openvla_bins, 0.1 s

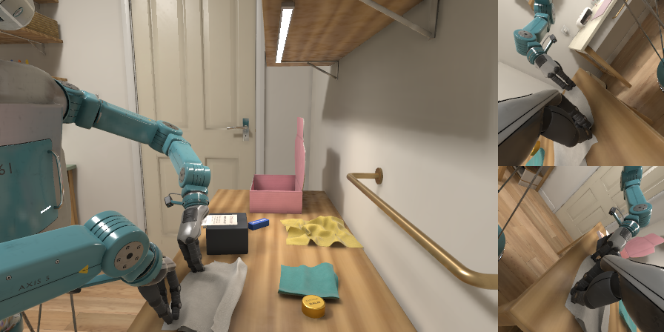R -145 266 540, 21 95 21, 6 -23 97, 0, tips 14 41 125, 22 48 125, 5 47 126. L -122 235 700, 21 97 13, 6 -15 99, 0, tips 15 -37 125, 22 -49 125, 3 -51 126. Base. Camera 378, 0 -98 -19

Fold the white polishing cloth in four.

128 126 128 128 128 128 0 128 128 128 128 128 128 128 128 128 128 126 128 128 128 128 2 128 128 128 128 128 128 128 128 128 128 128 128
